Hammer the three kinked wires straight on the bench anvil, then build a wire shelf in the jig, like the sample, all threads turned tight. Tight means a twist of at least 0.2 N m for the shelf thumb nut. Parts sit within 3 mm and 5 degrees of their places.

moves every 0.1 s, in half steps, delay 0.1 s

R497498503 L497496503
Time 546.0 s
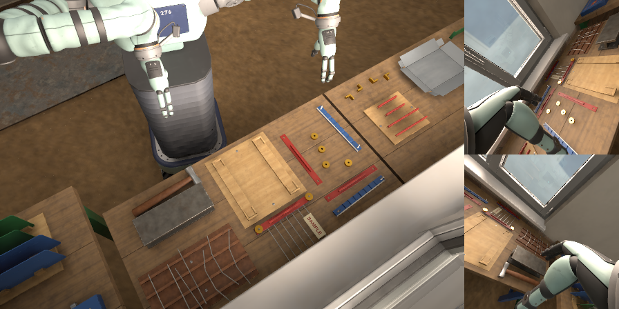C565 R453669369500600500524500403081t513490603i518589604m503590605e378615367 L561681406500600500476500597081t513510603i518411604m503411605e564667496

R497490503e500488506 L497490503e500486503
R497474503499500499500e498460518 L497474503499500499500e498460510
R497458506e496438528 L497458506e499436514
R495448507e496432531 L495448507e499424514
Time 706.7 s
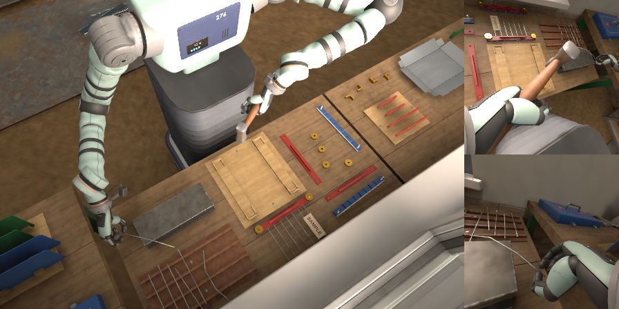C565 R414741294541591489477499403000t515531591i516549592m505537562e384711393 L503700385409537518479421557000t530445586i518464554m505466554e599646428

Rt500502500i500495500
Rt500502500i501495500
Rt500504500
Rt500500499i500499499
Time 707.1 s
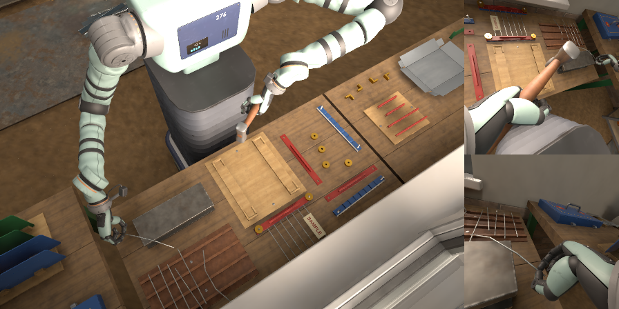C565 R414741294541591489477499403000t515532591i516544592m505537562e384711393 L503700385409537518479421557000t530445586i518464554m505466554e599646428

Rt501506497i501494496m500500499
Rt501506496i501493496m500500498
Rt501507496i501493496m500500497 L490490495499500501500
Rm500500497 L474482483500500503500m500499498
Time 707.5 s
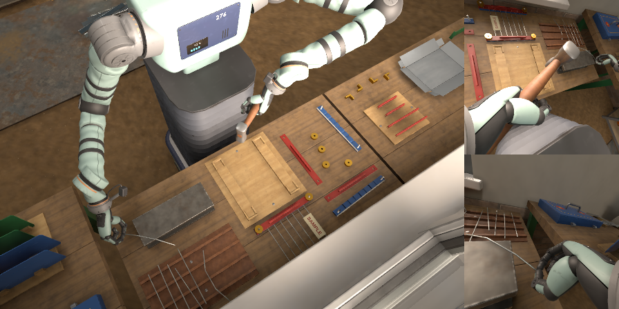C565 R414741294541591489477499403000t515533591i518543592m505537560e384711393 L502699384409536518480420557000t530445586i518464554m505466554e598646427

Rt501508496i500492495 L456472470500500506500t498497498
R500498500t501509495i499492494m500500498 L441464459502500509500
L433460453504500510500i500495493
Rt502510494i502490494 L429456451502498511500
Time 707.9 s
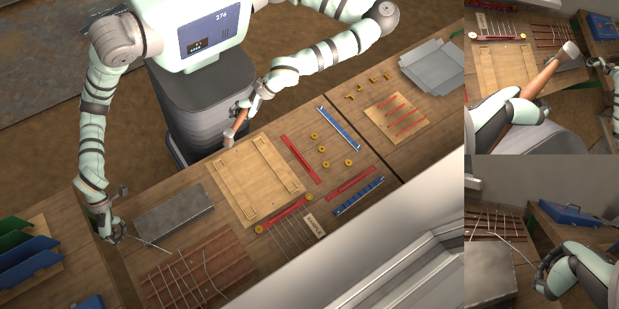C565 R414741294541591489477499403000t514533591i516543592m505537558e384711393 L490693375407530520485417554000t529445585i517464554m505466554e591646413

R500484503 L429456451501498510500
R500464503t502512493i502489493m500500499 L427456450501498510500
R501450504500498500500 L427456450502498511500
R503444506500496500500t502513492i502488491m500500498 L430454450502500511500
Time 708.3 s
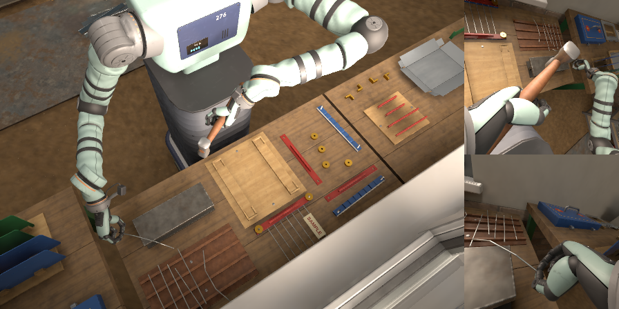C565 R414736294541591490477499403000t514533591i516543592m505537557e383711393 L475685365405523521490415552000t529445585i517464554m504466554e583645402

R511456509501488499500 L430456450502500511500m500500499
R522476518501476499500 L430456450502498511500t500498499i501496492
R530490524503466497500t503514491i503487490 L432456451502498511500
R533496527503464497500 L434458454501498510500
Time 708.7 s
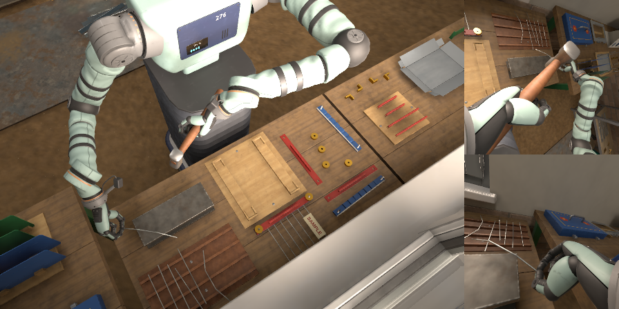C565 R419729298543590498494501400000t514533591i516543592m505537555e376706390 L457674352403513522499412547000t529445585i517464554m504466554e565644388

R533496527503464497500t503515490i503486489m500501499 L445464461501498507500
R534494526503462497500 L460472471501496507500
R534494526502462496500t503517489i504485488e490488483 L478482485
R534496526503464494500e494492481 L495490494
